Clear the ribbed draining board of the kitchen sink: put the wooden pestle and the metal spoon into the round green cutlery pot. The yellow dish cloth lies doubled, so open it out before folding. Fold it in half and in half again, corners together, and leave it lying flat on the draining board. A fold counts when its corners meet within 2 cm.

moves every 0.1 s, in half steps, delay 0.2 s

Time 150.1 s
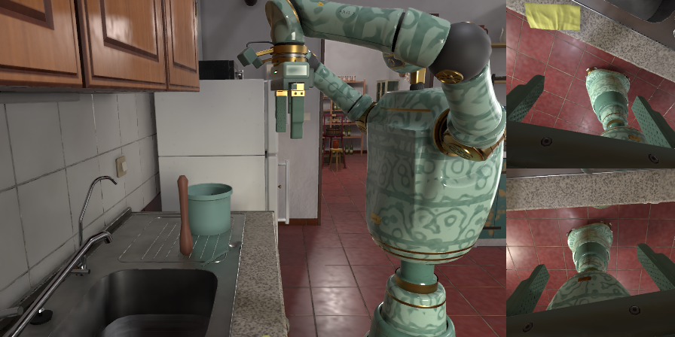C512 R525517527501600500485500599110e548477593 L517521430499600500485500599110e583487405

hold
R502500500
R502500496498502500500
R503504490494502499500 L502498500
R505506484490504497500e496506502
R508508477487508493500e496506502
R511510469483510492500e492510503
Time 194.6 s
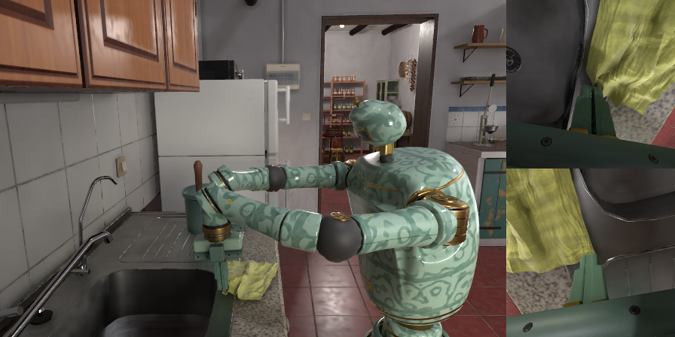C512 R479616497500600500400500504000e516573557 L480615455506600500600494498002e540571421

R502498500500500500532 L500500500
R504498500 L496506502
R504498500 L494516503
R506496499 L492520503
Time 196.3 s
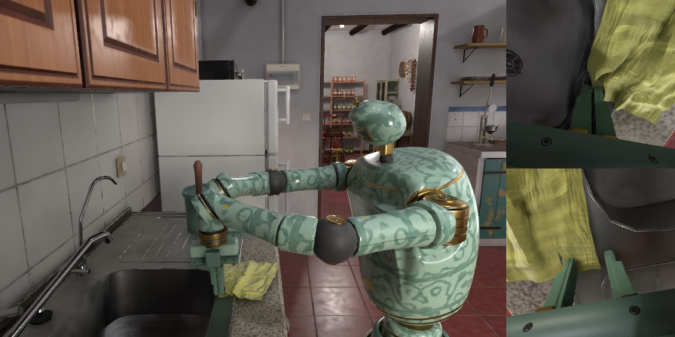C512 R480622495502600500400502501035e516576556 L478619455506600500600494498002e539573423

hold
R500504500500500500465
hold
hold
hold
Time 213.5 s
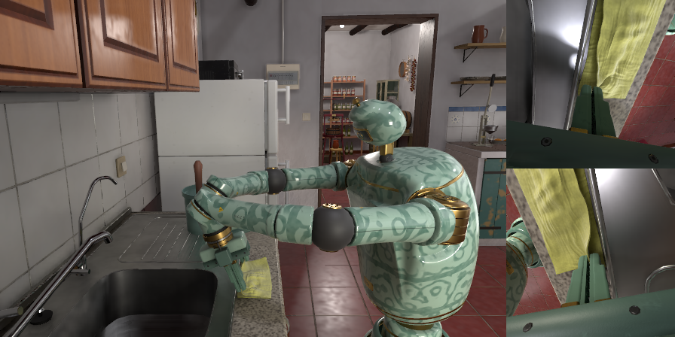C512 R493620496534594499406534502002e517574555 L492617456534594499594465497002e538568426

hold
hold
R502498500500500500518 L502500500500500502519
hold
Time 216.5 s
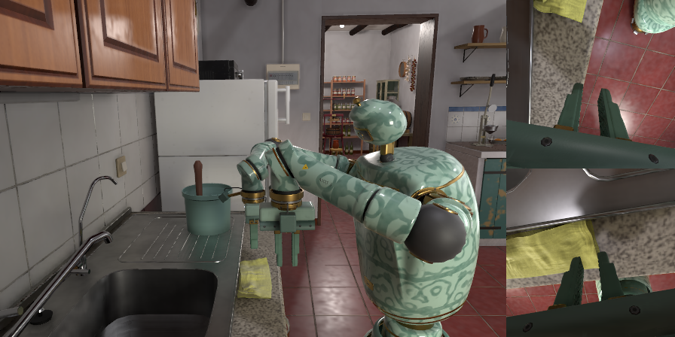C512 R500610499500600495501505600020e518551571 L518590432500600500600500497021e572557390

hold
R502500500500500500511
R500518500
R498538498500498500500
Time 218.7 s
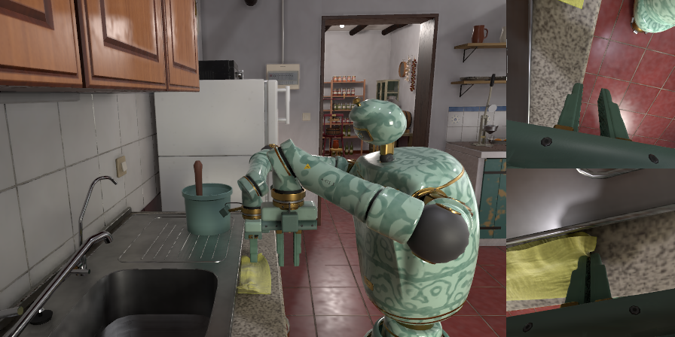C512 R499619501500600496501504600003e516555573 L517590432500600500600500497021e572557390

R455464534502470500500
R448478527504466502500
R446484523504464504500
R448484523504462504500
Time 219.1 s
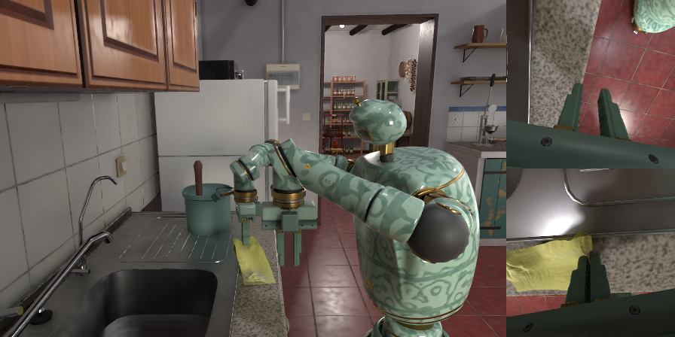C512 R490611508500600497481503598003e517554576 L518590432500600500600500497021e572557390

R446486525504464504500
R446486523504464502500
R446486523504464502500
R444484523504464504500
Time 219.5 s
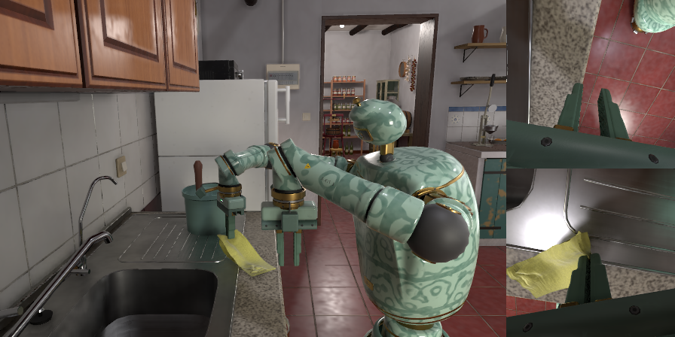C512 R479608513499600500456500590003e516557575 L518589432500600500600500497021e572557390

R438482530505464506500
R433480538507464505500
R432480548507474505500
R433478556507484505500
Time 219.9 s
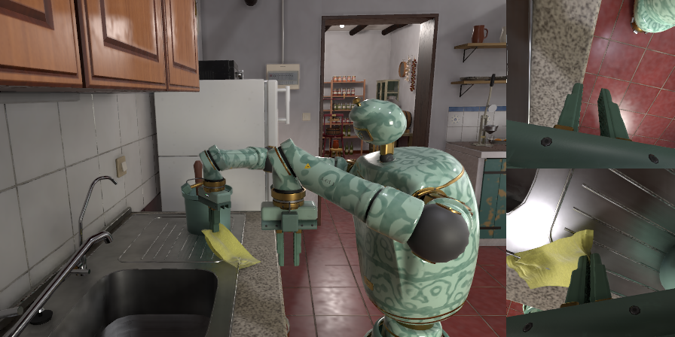C512 R464604521497600503432495573003e516559571 L518590432500600500600500497021e572557390

R438476564507496507500
R444476565509506509500
R453478559507510509500
R464482547505508508500
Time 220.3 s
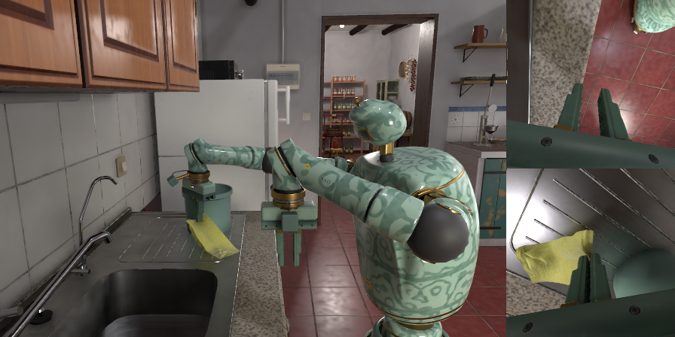C512 R452600535493599508431489572003e516559568 L518590432500600500600500497021e572557390

R478488528
R493494511502502502500
hold
hold
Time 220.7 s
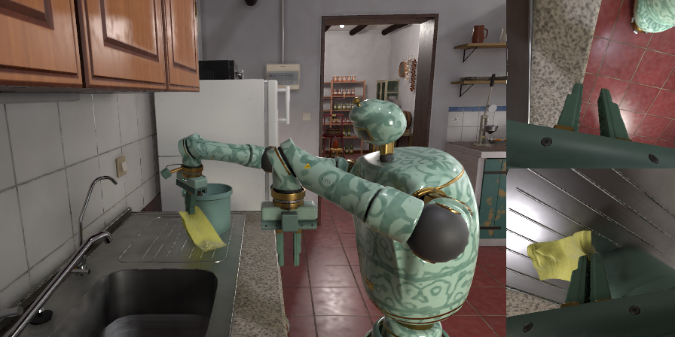C512 R448598540491599510434486574003e516558565 L518590432500600500600500497021e572557390

hold
R508498499509502507500
R516498499517504514500
R524498500524506520500
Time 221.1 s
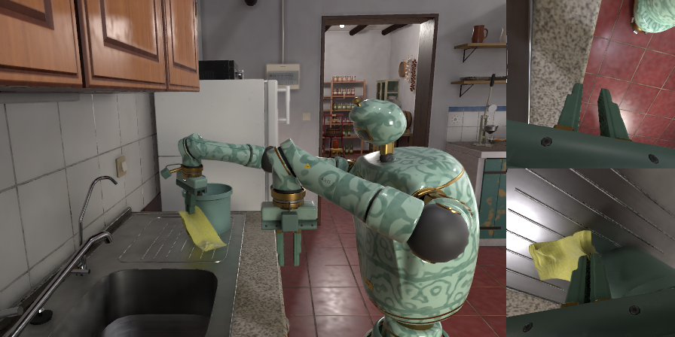C512 R448598539489599513435483574003e516558567 L517590432500600500600500497021e572557390

R528498499526506522500
R528496499528506523500
R528496497528506523500
R530500495528506525500
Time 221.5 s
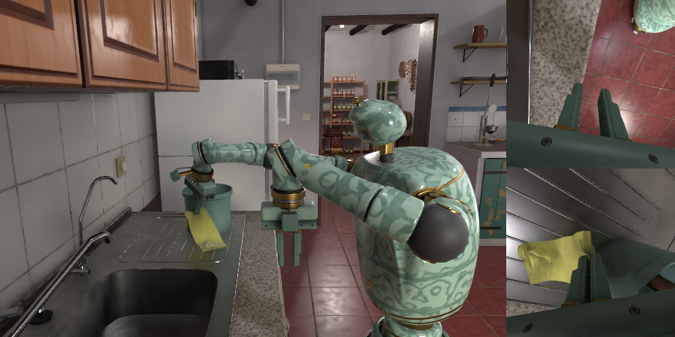C512 R454597539473590535443456570003e516555574 L518590432500600500600500497021e572557390

R529502491528506523500
R529506487530506523500
R530512481530504523500
R530520473530502523500
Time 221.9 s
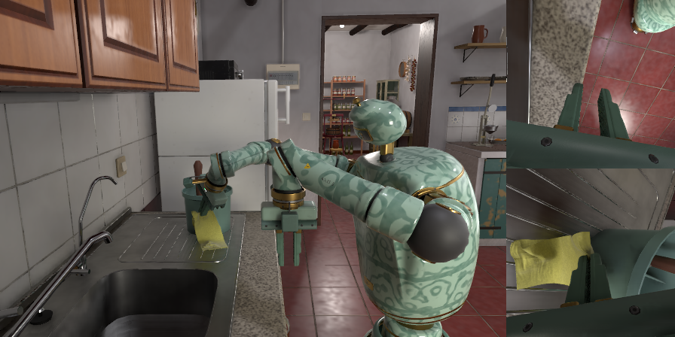C512 R460599537460574554456433560003e518552571 L518590432500600500600500497021e572557390

R529526467528500523500
R527536465524500518500
R523544470517500512500
R518550478506500503500
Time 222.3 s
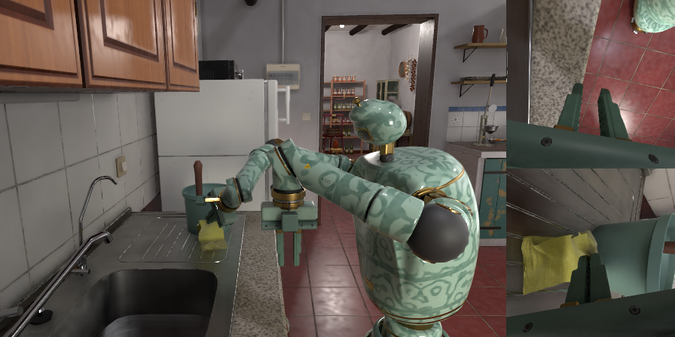C512 R465604531451557566466418546002e519552558 L518590432500600500600500497021e572557390

R513552487494500497500
R507546493485500489500
R502534498483500488500
R500518502489500491500
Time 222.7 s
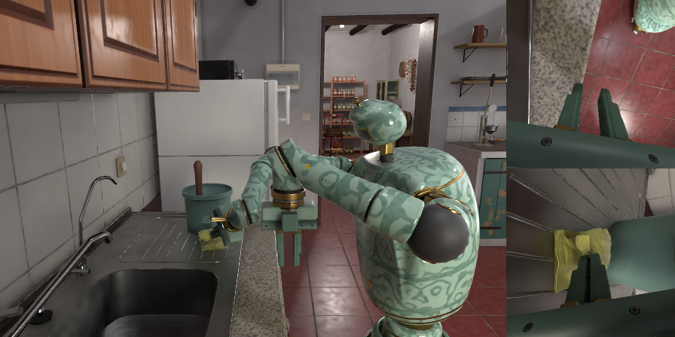C512 R468614527452559565465419548002e519557555 L518590432500600500600500497021e572557390

hold
hold
R502498500
R502498500500502500500
R502498500500510500500
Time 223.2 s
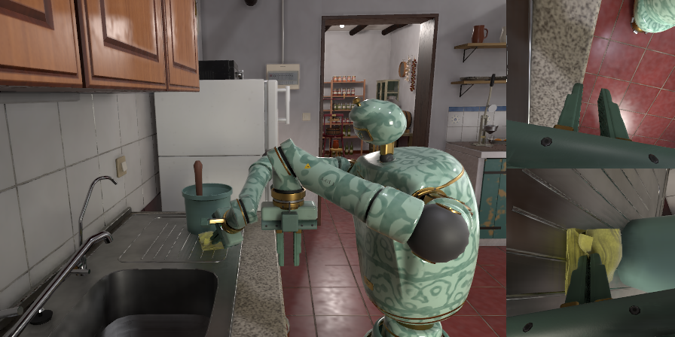C512 R468617527455564562462423552002e518559557 L518590432500600500600500497021e572557390

R502498500500520500500
R504500498500526500500
R504500498500530500500
R504500498500534500500
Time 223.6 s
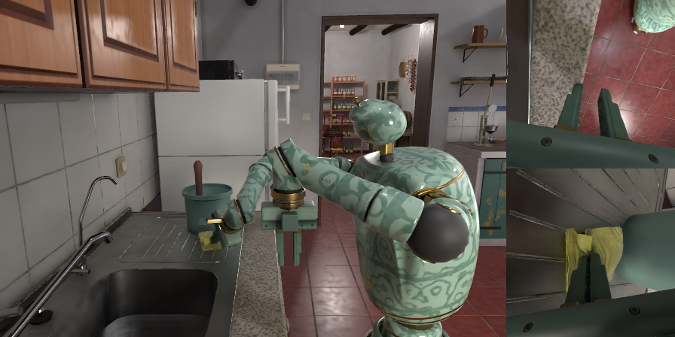C512 R468617527461564566467423555002e519560552 L518590432500600500600500497021e572557390

R504500496500534502500
R504500496500528502500
R504498498498522502500
R504498500498514500500
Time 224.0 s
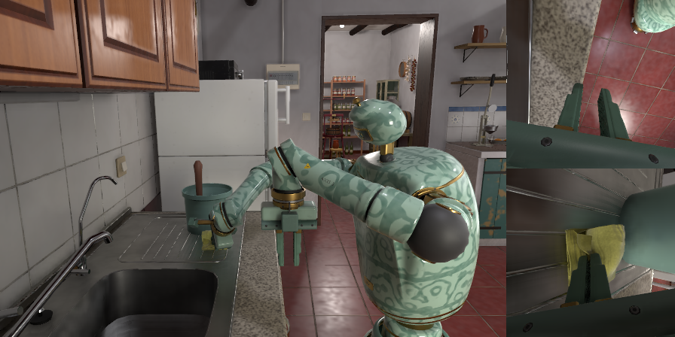C512 R468617526478564574481423561003e523565541 L518590432500600500600500497021e572557390

hold
hold
hold
R500498500500500500523
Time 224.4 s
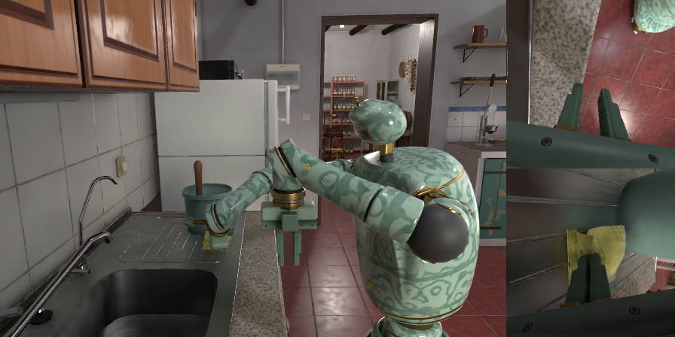C512 R469617526484564575486424563003e524567539 L518590432500600500600500497021e572557390

hold
hold
hold
hold
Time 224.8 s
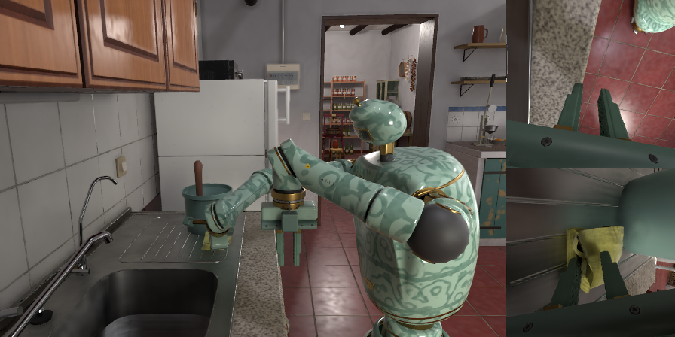C512 R469617526484564575486424563025e524567539 L518590432500600500600500497021e572557390

hold
R502492498498500500500
R503480494494500499500
R503468492486500497500
R503464492475500494500e489462535
R504466496467500493500e481460552
R500472502465500491500
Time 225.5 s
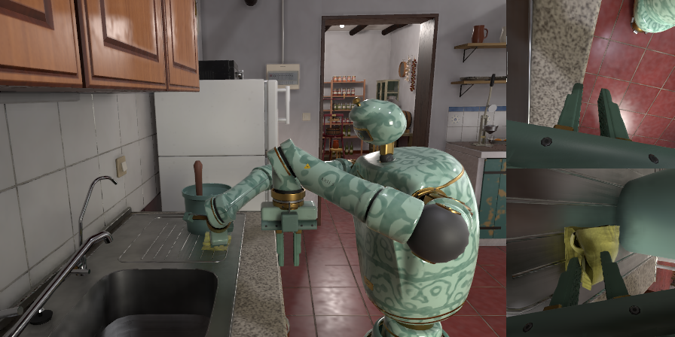C512 R469612524485572568485431570026e523561542 L518590432500600500600500497021e572557390

R500476504469500493500
R500482504473500494500
R502488502482500496500
R500494502492500497500
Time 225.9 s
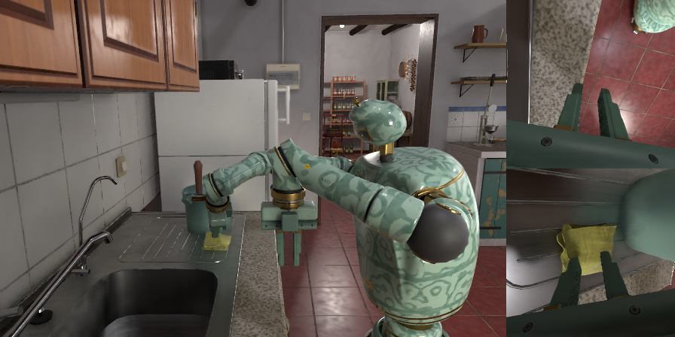C512 R469607524489586549482449584026e520555554 L518590432500600500600500497021e572557390

hold
hold
R502498500
R502502504494502501500
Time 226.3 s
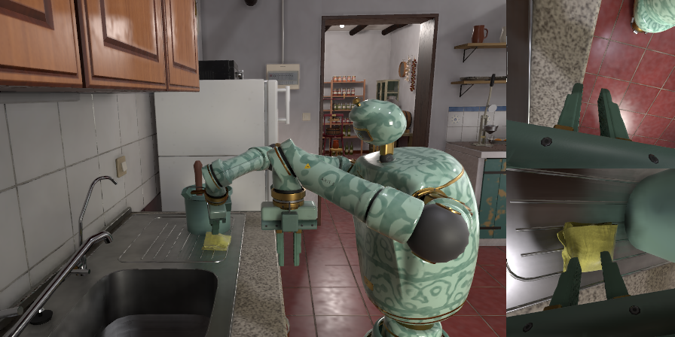C512 R469606524490588546481453586026e519554556 L518590432500600500600500497021e572557390

R503508508484508499500
R501514512476512496500
R501518514469514495500
R501520514466516497500
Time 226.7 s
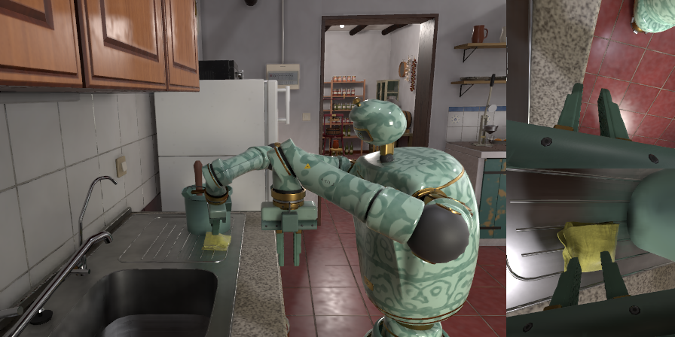C512 R469607525492591540484459590026e518554562 L518590432500600500600500497021e572557390

R501518514466518497500
R503518512465518495500
R501520510465516495500
R501526506474512496500
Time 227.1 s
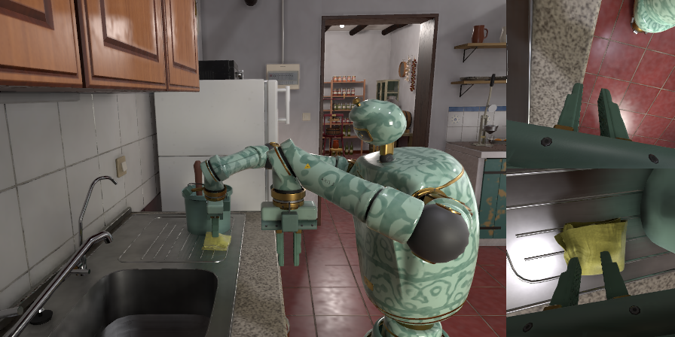C512 R469612528497598517495483598026e516557577 L518590432500600500600500497021e572557390

R502532498484508497500
R501534492492504499500
R501530492
R501522494
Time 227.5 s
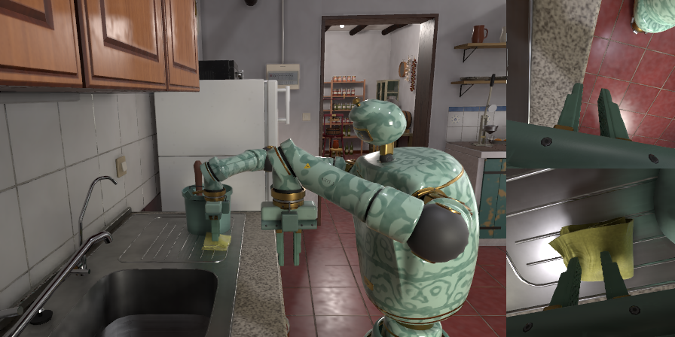C512 R469618529500600501503499600026e515562584 L518590432500600500600500497021e572557390

hold
hold
hold
hold
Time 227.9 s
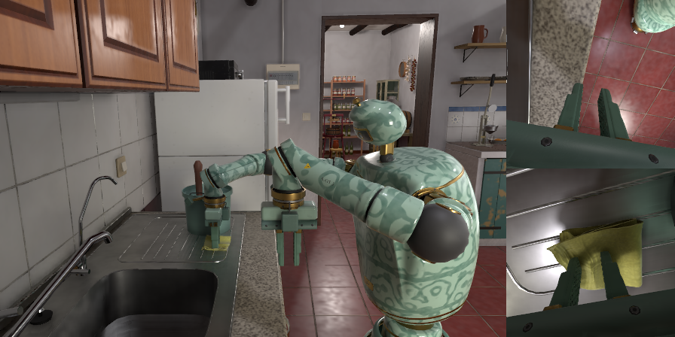C512 R469621527500600500503500600025e515564583 L518589432500600500600500497021e572557390

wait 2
R492502501
R484502497
R478502496
R476502496
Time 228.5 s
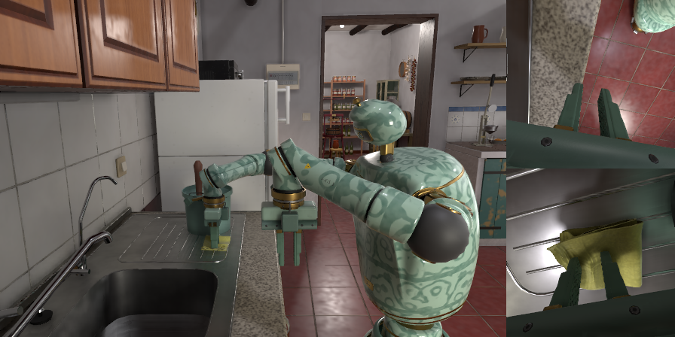C512 R467621527500600500503500600025e515564582 L518590432500600500600500497021e572557390

R484502497
hold
hold
hold
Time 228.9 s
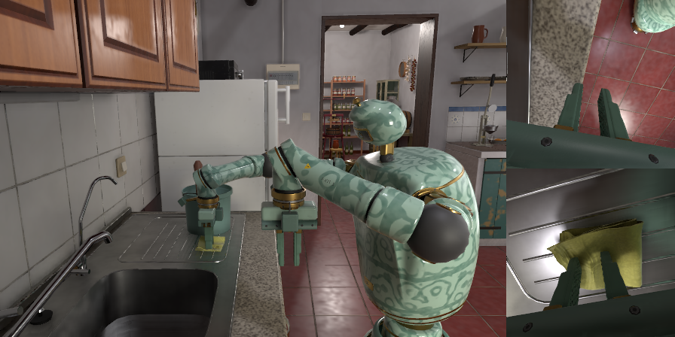C512 R464621526500600500503500600025e515565578 L518589432500600500600500497021e572557390

R500476502500500500514
R504446502
R518420498
R535410493
R553410489
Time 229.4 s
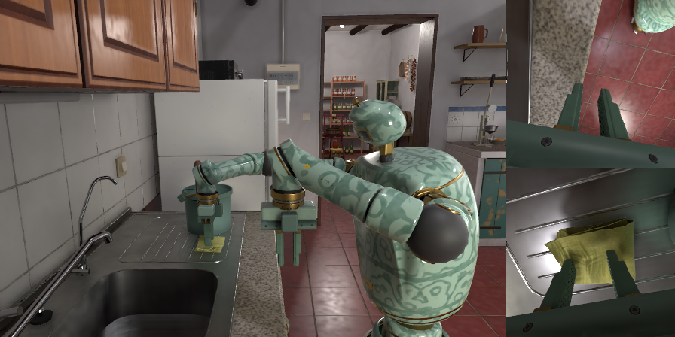C512 R465614527500600499503501600039e515560579 L517590432500600500600500497021e572557390

R565416486502500500500
R561430488
R549446491
R528470495
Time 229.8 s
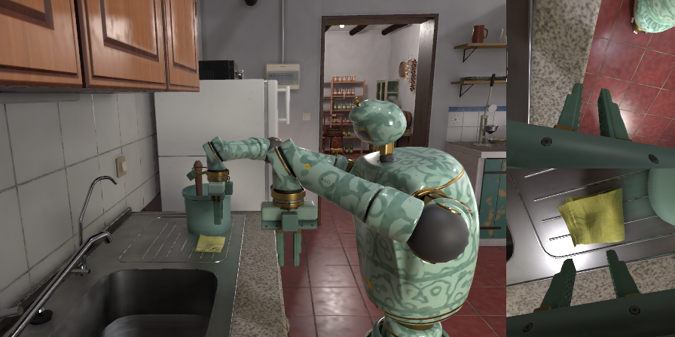C512 R476596524499600500503500600039e519548582 L518590432500600500600500497021e572557390

hold
hold
hold
hold
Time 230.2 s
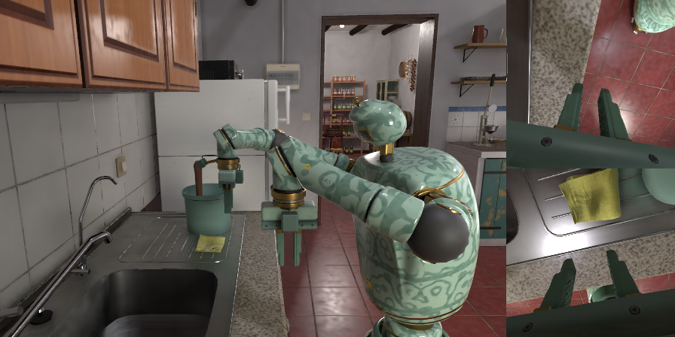C512 R480591523500600500503500600039e520545582 L518590432500600500600500497021e572557390

hold
hold
hold
hold
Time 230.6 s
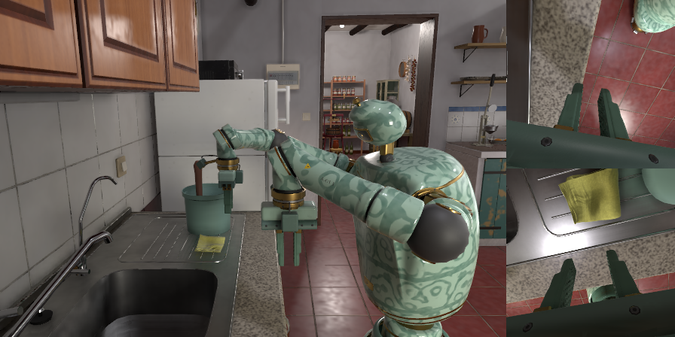C512 R480591523500600500503500600039e520545582 L518590432500600500600500497021e572557390

hold
hold
hold
hold
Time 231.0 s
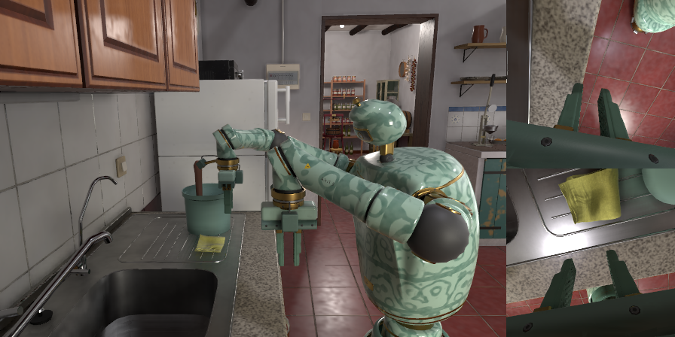C512 R480591523500600500503500600039e520545582 L518590432500600500600500497021e572557390

done
